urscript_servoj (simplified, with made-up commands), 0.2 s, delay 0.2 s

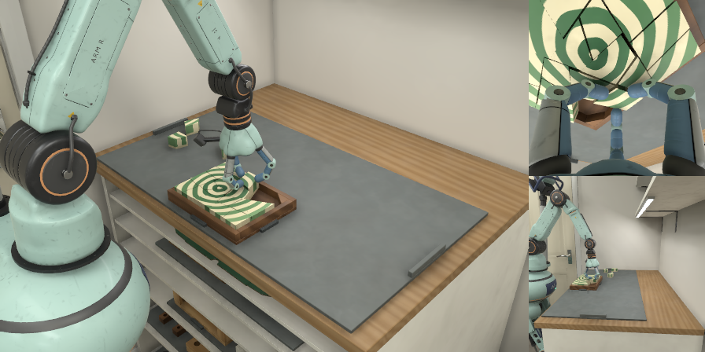R joints -1 24 125 -4 23 -7, 409 2 930, 7 -3 -100, 97 22 6, 34, tips 0 -21 132, 22 12 133, -25 14 133. Torso joints 313. Base. Camera -273 -810 1592, 57 63 -52, 73 -68 -3
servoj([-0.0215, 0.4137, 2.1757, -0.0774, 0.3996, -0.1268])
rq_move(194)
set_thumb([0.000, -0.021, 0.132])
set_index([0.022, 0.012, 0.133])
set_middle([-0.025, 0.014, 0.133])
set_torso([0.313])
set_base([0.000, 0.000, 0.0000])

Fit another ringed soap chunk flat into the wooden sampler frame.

servoj([-0.0237, 0.4196, 2.1754, -0.0792, 0.3937, -0.1235])
rq_move(221)
set_thumb([0.000, -0.019, 0.131])
set_index([0.009, 0.010, 0.127])
set_middle([-0.008, 0.009, 0.123])
